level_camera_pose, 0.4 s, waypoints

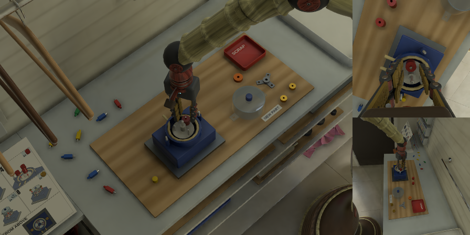R -65 1418 921, 1 100 0, 93 -1 -37, 35. Camera 1563, -5 84 54, 100 7 0
R484855480501600500593499463035

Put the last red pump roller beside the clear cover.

R484858480501600500593499463035
